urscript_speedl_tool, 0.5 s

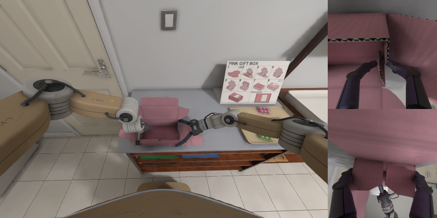R 71 577 321, -84 54 3, 2 8 -100, 126, tips 0 -72 146, 0 78 144. L -122 571 343, 0 89 45, -100 0 -1, 21, tips 0 19 145, 0 -19 147. Base. Head 0 49. Camera 605, 0 75 66, 100 0 0

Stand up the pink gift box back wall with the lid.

speedl(in_tool([0.001, 0.000, -0.001, 0.00, 0.00, 0.00]), a=5) # right
rq_move(16) # right
set_thumb([0.000, 0.000, 0.000]) # right
set_index([0.000, 0.000, 0.000]) # right
speedl(in_tool([-0.023, 0.010, -0.064, 0.13, -0.05, -0.04]), a=5) # left
rq_move(210) # left
set_thumb([0.000, 0.000, 0.000]) # left
set_index([0.000, 0.000, 0.000]) # left
set_base([0.000, 0.000, 0.000])
set_head([0.00, 0.00])
